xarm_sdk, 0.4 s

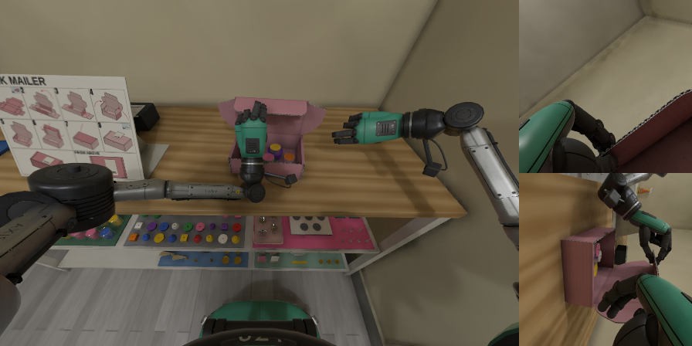R 561 -258 126, 77 18 -62, -20 98 4, 42, tips 15 18 124, 23 75 125, 6 75 126, -10 40 66, -21 39 60. L 579 1 202, 99 -3 15, 15 -1 -99, 0, tips 16 -40 124, 25 -52 126, 9 -52 125, -10 -43 56, -22 -42 51. Base. Head 0 41. Camera 138 0 440, 66 0 -75, 0 -100 0
right.set_servo_cartesian([561.0, -258.2, 125.7, 176.0, 51.7, -171.8])
right.set_gripper_position(370)
right.move_thumb(14.8, 18.4, 124.0)
right.move_index(23.4, 75.4, 125.3)
right.move_middle(6.3, 75.1, 125.5)
right.move_ring(-9.6, 40.2, 65.9)
right.move_little(-21.3, 39.1, 59.6)
left.set_servo_cartesian([578.5, 1.2, 202.0, -81.2, -0.5, -91.6])
left.set_gripper_position(0)
left.move_thumb(16.0, -40.0, 124.3)
left.move_index(24.6, -52.1, 125.5)
left.move_middle(9.0, -52.1, 125.0)
left.move_ring(-9.8, -42.8, 55.5)
left.move_little(-22.0, -42.0, 51.0)
base.move(0.0, 0.0, 0.0)
head.move(0.1, 41.2)

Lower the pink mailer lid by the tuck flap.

right.set_servo_cartesian([561.8, -258.3, 125.3, 176.0, 51.7, -171.8])
right.set_gripper_position(371)
right.move_thumb(14.9, 18.2, 124.0)
right.move_middle(6.3, 74.6, 125.5)
right.move_ring(-9.7, 40.1, 65.2)
right.move_little(-21.1, 39.3, 59.5)
left.set_servo_cartesian([576.5, 3.2, 230.7, -103.3, -0.3, -90.9])
left.move_thumb(17.0, -67.0, 111.3)
left.move_index(19.2, -35.2, 117.4)
left.move_middle(5.0, -42.1, 119.0)
left.move_ring(-9.9, -43.0, 55.2)
left.move_little(-21.7, -42.1, 51.2)
base.move(-0.1, 0.1, 0.0)
head.move(-0.1, 41.2)
